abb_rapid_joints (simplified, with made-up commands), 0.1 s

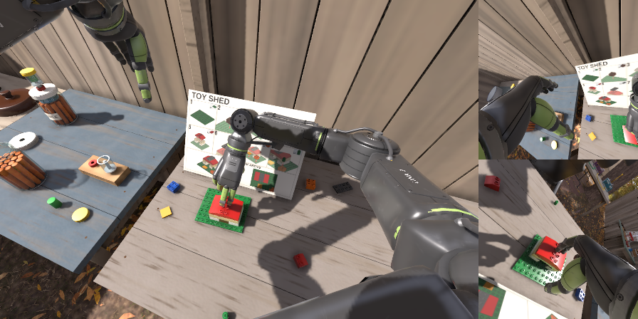R joints 63 29 -76 79 102 -85 -107, 438 -86 94, 13 12 -98, -85 52 -5, 76, tips 15 0 124, 24 89 126, 7 93 125, -10 40 66, -22 39 59. L joints 104 24 -74 94 -111 97 -114, 528 56 432, 0 0 -100, -100 0 0, 96, tips 15 12 123, 21 -106 124, 4 -106 125, -13 -107 122, -28 -104 102. Torso joints 429. Base. Camera 98 -21 653, 62 -17 -77, -26 -96 0
T_ROB_R: MoveAbsJ [63.4,28.8,-76.0,79.2,102.4,-85.2,-106.8], v10, fine, tool0;
T_ROB_R: g_MoveTo 75.8;
T_ROB_R: Set_thumb [14.8,0.4,124.2];
T_ROB_R: Set_index [24.1,88.9,126.0];
T_ROB_R: Set_middle [6.5,93.5,125.1];
T_ROB_R: Set_ring [-10.1,40.3,66.2];
T_ROB_R: Set_little [-21.5,39.2,59.5];
T_ROB_L: MoveAbsJ [103.8,23.8,-74.2,93.8,-110.9,97.0,-114.2], v10, fine, tool0;
T_ROB_L: g_MoveTo 96.0;
T_ROB_L: Set_thumb [15.0,12.0,123.1];
T_ROB_L: Set_index [21.1,-105.6,124.2];
T_ROB_L: Set_middle [4.0,-106.2,125.3];
T_ROB_L: Set_ring [-12.6,-106.9,121.5];
T_ROB_L: Set_little [-28.2,-104.4,102.2];
Set_torso [428.7];
Set_base [0.0,0.0,0.0];

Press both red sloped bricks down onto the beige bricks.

T_ROB_R: MoveAbsJ [63.4,28.8,-76.0,79.1,102.3,-85.1,-106.9], v10, fine, tool0;
T_ROB_R: g_MoveTo 77.8;
T_ROB_R: Set_thumb [14.7,0.3,124.1];
T_ROB_R: Set_index [23.7,92.2,125.5];
T_ROB_R: Set_middle [6.6,93.5,125.0];
T_ROB_R: Set_ring [-10.1,40.4,65.7];
T_ROB_R: Set_little [-21.4,39.6,59.0];
T_ROB_L: MoveAbsJ [103.8,23.8,-74.3,93.8,-111.0,96.9,-114.2], v10, fine, tool0;
Set_base [-0.1,0.0,0.0];
